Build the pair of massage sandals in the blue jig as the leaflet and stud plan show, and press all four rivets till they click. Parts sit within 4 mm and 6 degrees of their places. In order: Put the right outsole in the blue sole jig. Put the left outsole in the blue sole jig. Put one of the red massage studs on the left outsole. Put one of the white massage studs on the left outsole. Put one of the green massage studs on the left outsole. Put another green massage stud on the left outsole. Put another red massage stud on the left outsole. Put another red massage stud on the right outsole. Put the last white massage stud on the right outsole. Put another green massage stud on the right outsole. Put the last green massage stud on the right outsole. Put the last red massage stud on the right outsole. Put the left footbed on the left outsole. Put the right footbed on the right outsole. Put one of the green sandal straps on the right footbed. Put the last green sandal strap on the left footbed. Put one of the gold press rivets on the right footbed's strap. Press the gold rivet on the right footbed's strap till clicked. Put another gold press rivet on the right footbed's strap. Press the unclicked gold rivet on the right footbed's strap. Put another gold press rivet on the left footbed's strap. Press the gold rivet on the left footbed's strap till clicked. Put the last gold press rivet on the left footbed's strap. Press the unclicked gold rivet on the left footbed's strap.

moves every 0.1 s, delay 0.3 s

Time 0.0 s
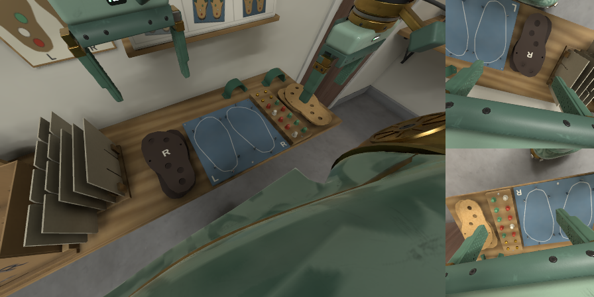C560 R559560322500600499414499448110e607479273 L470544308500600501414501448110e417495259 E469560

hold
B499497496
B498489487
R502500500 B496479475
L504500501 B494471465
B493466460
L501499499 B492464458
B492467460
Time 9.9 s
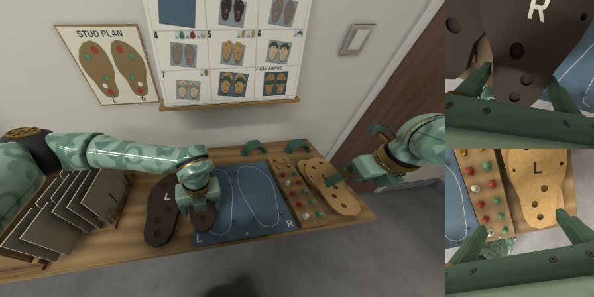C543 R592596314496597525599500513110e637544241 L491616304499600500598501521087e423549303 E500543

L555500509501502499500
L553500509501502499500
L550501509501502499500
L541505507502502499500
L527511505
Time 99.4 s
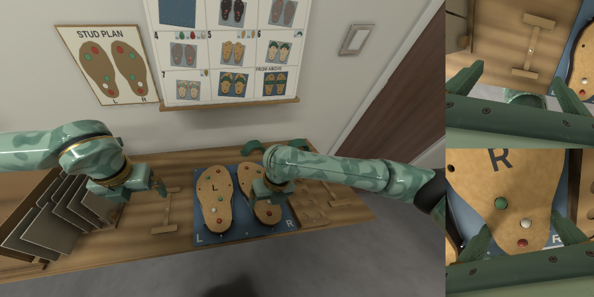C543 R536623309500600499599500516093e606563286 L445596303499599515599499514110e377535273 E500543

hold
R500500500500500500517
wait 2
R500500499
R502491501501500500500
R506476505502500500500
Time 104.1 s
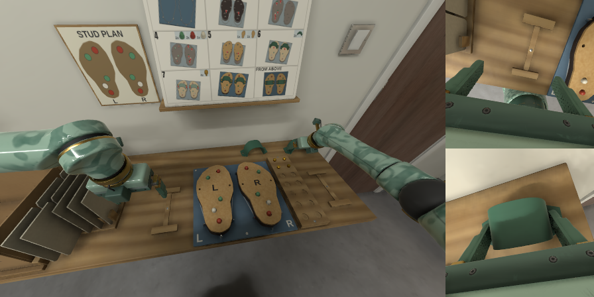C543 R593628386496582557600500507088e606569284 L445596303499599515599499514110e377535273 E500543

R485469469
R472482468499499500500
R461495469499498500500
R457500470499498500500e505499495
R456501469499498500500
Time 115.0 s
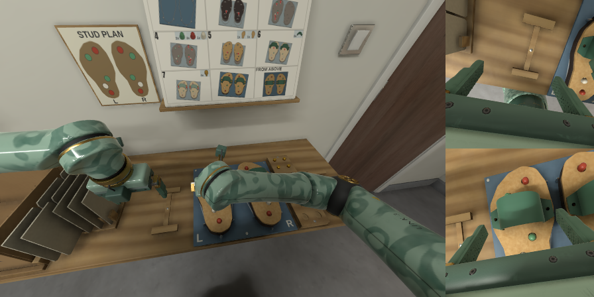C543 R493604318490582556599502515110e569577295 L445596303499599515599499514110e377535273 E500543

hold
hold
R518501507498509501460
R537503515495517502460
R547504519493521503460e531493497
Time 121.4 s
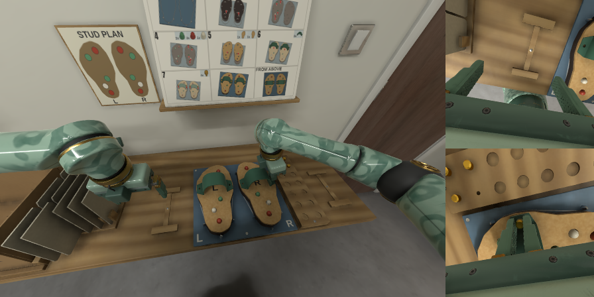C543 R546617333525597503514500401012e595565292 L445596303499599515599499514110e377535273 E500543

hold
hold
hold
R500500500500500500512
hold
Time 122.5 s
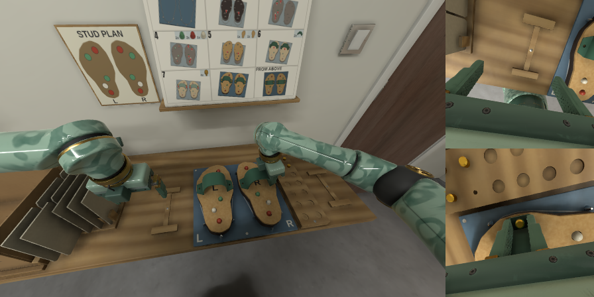C543 R546619333524597503514499401024e595567291 L445596303499599515599499514110e377535273 E500543

R501496500498500514500
hold
hold
hold
hold
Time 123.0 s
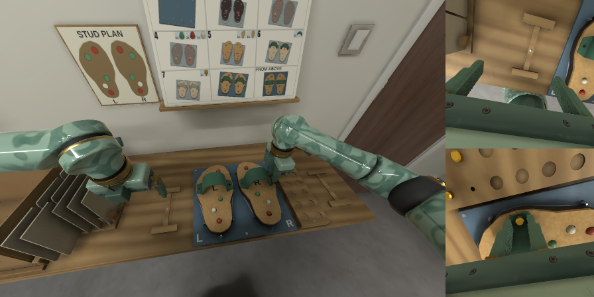C543 R547616334500600499514499401024e601570286 L445596303499599515599499514110e377535273 E500543

R500499499500500500476
hold
hold
R500500500
R500501500
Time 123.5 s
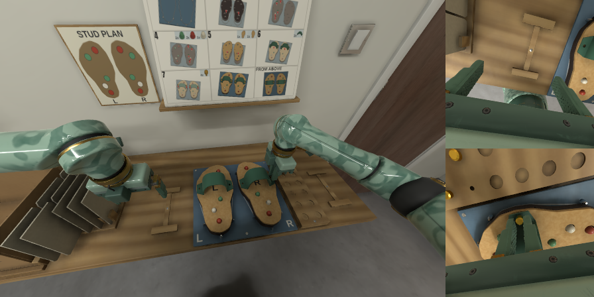C543 R546616333499600499514499401000e601570286 L445596303499599515599499514110e377535273 E500543

R500502499501501501500
R500503499
R500503499
R499503499
hold
hold
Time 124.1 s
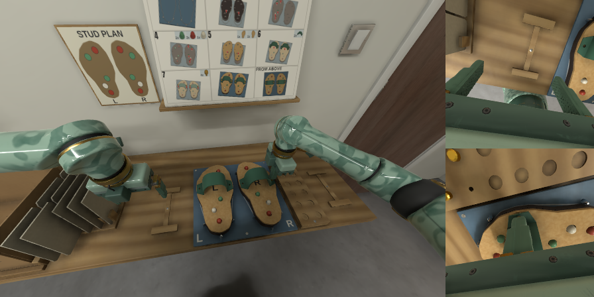C543 R546617333499600500513500401000e602571286 L445596303499599515599499514110e377535273 E500543

R500505499
R500508499
R500510499
R499511499
hold
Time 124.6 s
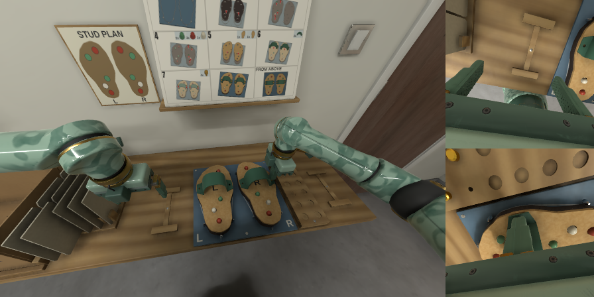C543 R547618334499600500513501401000e602571286 L445596303499599515599499514110e377535274 E500543

R499510499
R499506499
R499502499
hold
hold
hold
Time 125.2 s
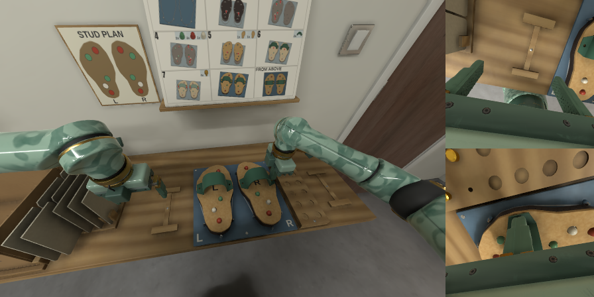C543 R547618333499600500513500401000e602571286 L445596303499599515599499514110e377535273 E500543

hold
R505491507501496498528
R512482517502491495500
R523486528503485492500
R533497535504481489500
R539506532504480488500
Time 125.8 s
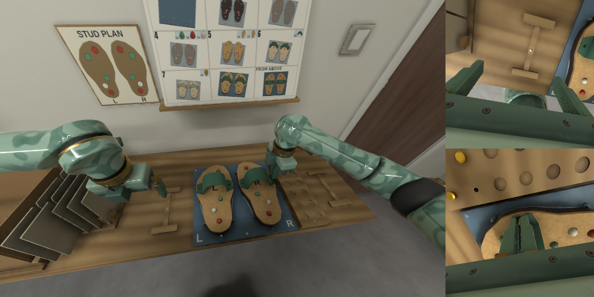C543 R549614337503600501520501402028e601568287 L445596303499599515599499514110e377535273 E500543

R539511524504481489500
R531514516504486492500
R519515510503492495500
R509510504502496497500
hold
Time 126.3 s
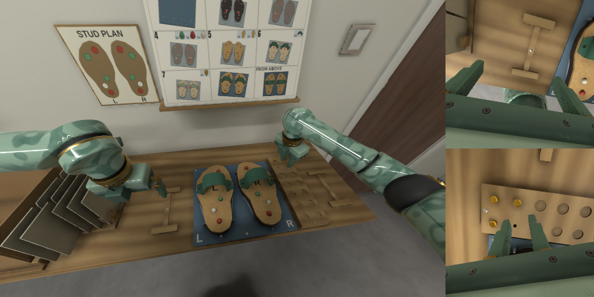C543 R568618352519598511551500414028e600570287 L445596303499599515599499514110e377535273 E500543

hold
hold
R500504500
R500508500
R500509500
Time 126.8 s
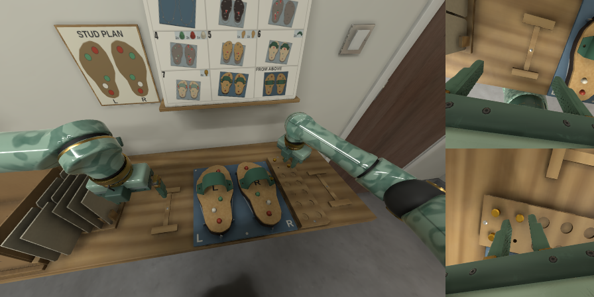C543 R570620353521597513554500416028e600572286 L445596303499599515599499514110e377535273 E500543

R500508500
R500505500
hold
hold
hold
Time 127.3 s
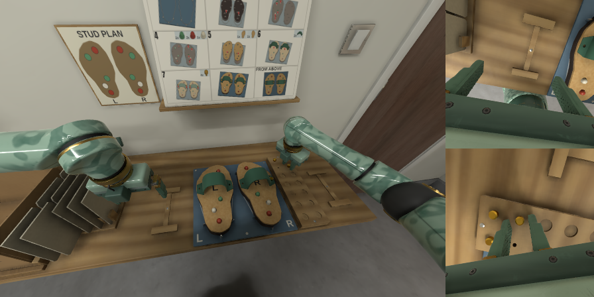C543 R570625353521597513554500416028e599574286 L445596303499599515599499514110e377535273 E500543

R500500500500500500472
hold
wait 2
R500493499
R500483499
R497474493500502500500
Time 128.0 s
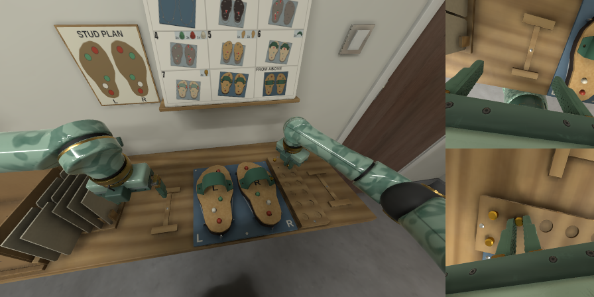C543 R570625353521597513554500416013e599574286 L445596303499599515599499514110e377535273 E500543

R493469482500505500500
R483468475500507500500
R470471474499510500500
R460474477498511500500
R454475481498511500500
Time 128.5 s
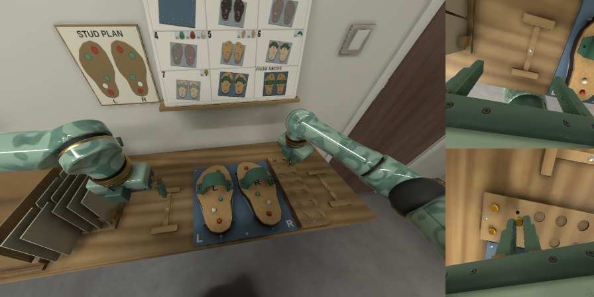C543 R568613348521597513550501413013e603567286 L445596303499599515599499514110e377535273 E500543

R451480482499511500500e472474522
R449486483500512500500e467479520
R447492484500511500500e463482518
R446497485499511500500e459485516
R453507486499509501500
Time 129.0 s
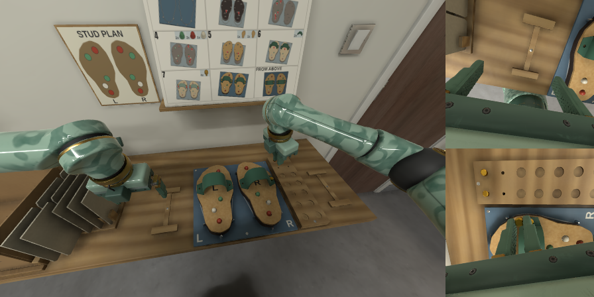C543 R544600337524597508531500405013e591553297 L445596303499599515599499514110e377535273 E500543

R465522489500506501500
R478530492500504501500
R489529495
R496521498501500500500
R499509499
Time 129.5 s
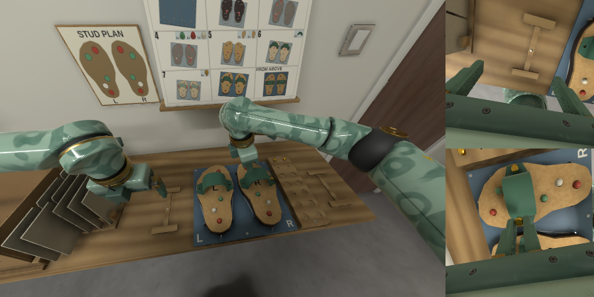C543 R520605330526597503515499401013e574554302 L445596303499599515599499514110e377535273 E500543

hold
hold
hold
R501503499499500501500
R501507498
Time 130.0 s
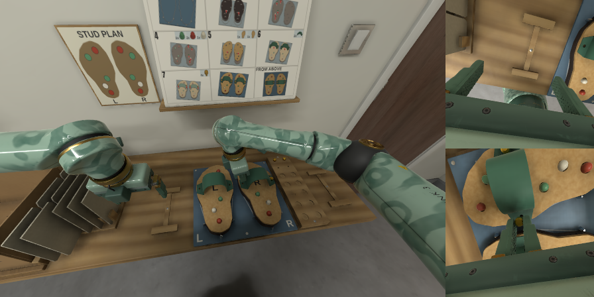C543 R518612329525597504514500401013e573558301 L445596303499599515599499514110e377535273 E500543

R501508499
R501507500500499500500
R500507500
R500508499
R500507499e499510497
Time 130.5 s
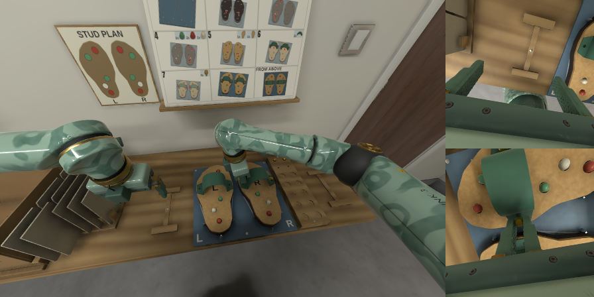C543 R518615329524597503515499401013e573561301 L445596303499599515599499514110e377535273 E500543

R500506500e499509497
R500504500
hold
hold
hold
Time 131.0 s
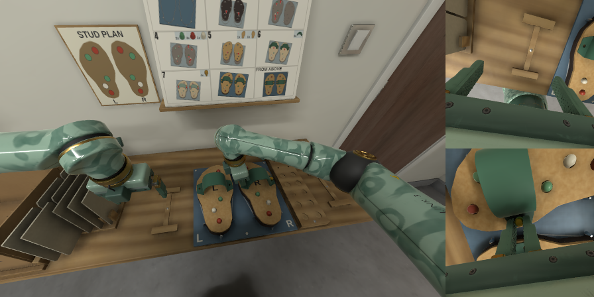C543 R518619329524597503515499401013e572565300 L445596303499599515599499514110e377535273 E500543

R501500499500500500511
hold
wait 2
R500497500500500504500
R499494500499500510500
R499493499498501515500
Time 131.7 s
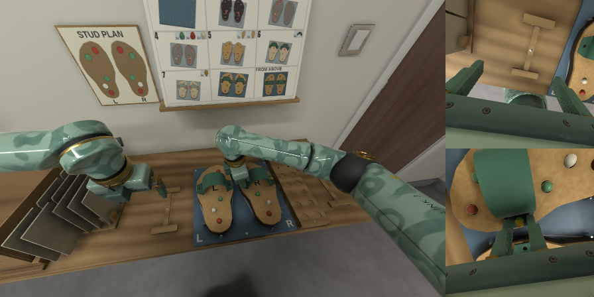C543 R518619329524597503515499401024e573565300 L445596303499599515599499514110e377535273 E500543

R499494499497501517500
R499496499498500513500
R500498499499500506500
R500499500500500502500
hold
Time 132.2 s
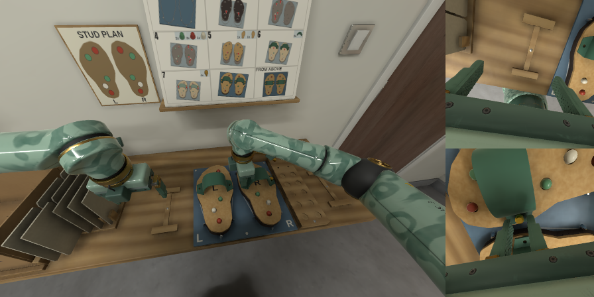C543 R518617329502600499514499401024e582569296 L445596303499599515599499514110e377535273 E500543

hold
R500499499500500500477
hold
hold
hold
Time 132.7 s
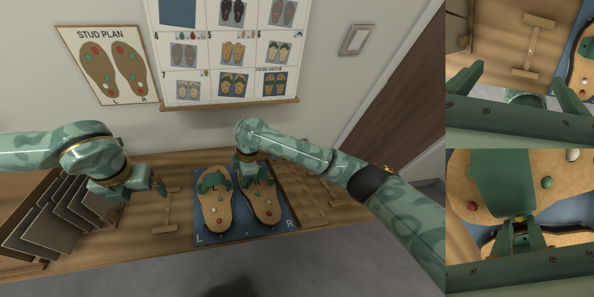C543 R518616329498600499514499401024e583570295 L445596303499599515599499514110e377535273 E500543

R500501500
R500502500
R500503499500500499500
R500503499
R500503500
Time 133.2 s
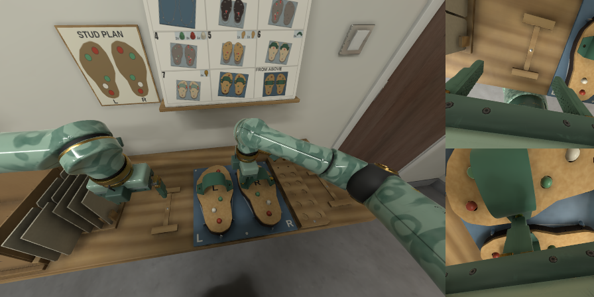C543 R518617329499600499514499401000e583570295 L445596303499599515599499514110e377535273 E500543

hold
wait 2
R500505499
R500508499
R500510499
R500510500
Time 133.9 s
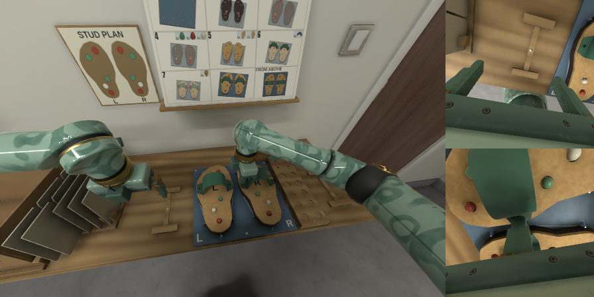C543 R517618329499600499514499401000e582570295 L445596303499599515599499514110e377535273 E500543

hold
hold
R500506499
R500502499
hold
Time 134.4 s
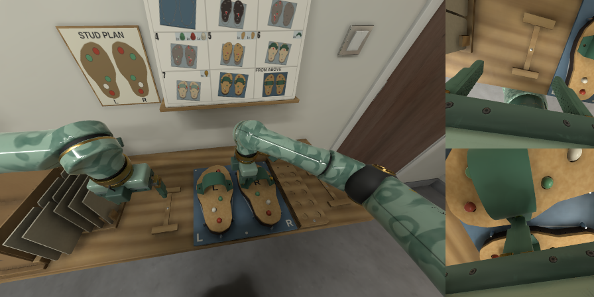C543 R517618330500600499514500401000e582571296 L445596304499599515599499514110e377535274 E500543

hold
hold
hold
R501484501500500501528
R504468502500499500500
R515466505501494499500
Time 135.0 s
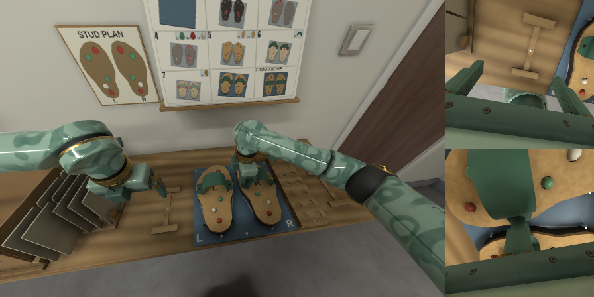C543 R517618329500600499514499401000e582570295 L445596303499599515599499514110e377535273 E500543

R525473507502487498500e516488499
R534485509503480497500
R539496510503475496500
R543501512504472496500
R545503515505470495500
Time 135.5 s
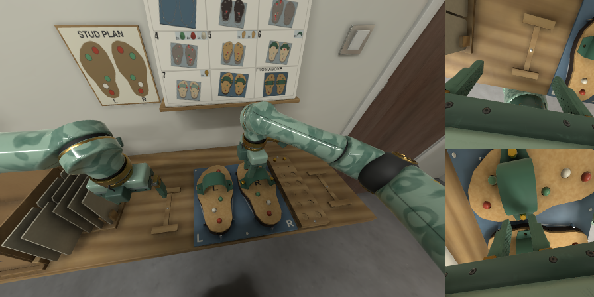C543 R526604332501600502528502404028e590562296 L445596303499599515599499514110e377535273 E500543

R543508522506468495500
R538514529506467495500
R530518534505469494500
R521518536505470494500
R511517536505472495500
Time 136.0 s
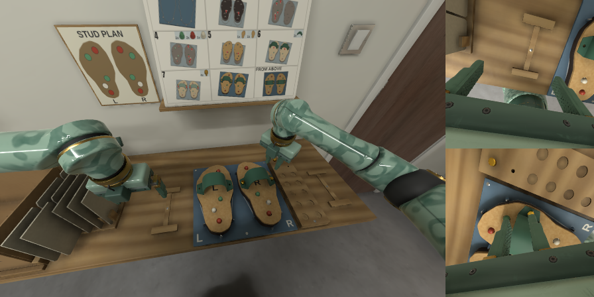C543 R549606342504599513576505435028e599571287 L445596303499599515599499514110e377535273 E500543

R505517533505476496500
R502517525505483498500
R500516515504490499500
R499510507
R498503502501499500500
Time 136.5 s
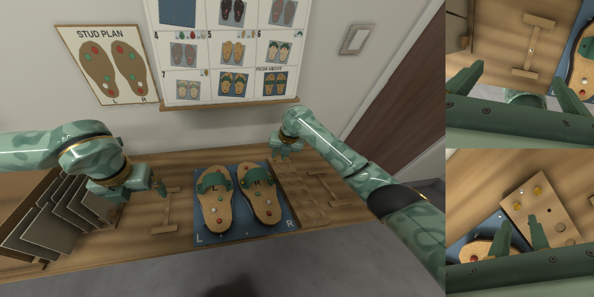C543 R558617360503597522598501482028e593578287 L445596303499599515599499514110e377535273 E500543

hold
hold
R500500500
hold
R500502499
